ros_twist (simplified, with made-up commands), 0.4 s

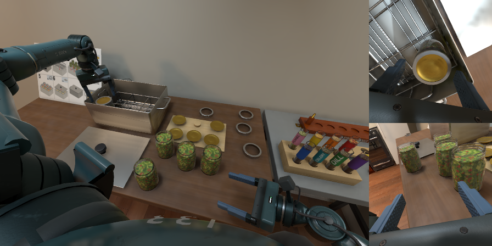R 330 48 76, -7 96 -26, 100 7 -1, 88. L 384 667 144, 0 1 -100, -91 42 0, 80. Base. Head 33 43. Camera 99 46 520, 61 40 -68, 55 -83 0

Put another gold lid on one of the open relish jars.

right_twist: {linear: {x: 0.078, y: -0.058, z: 0.134}, angular: {x: -0.03, y: 0.00, z: -0.32}}
right_gripper: {position: 0.088}
left_twist: {linear: {x: 0.055, y: -0.209, z: 0.094}, angular: {x: -0.01, y: -0.01, z: 0.44}}
left_gripper: {position: 0.080}
cmd_vel: {linear: {x: 0.000, y: 0.000}, angular: {z: 0.000}}
head: {pan: 0.00, tilt: 0.00}
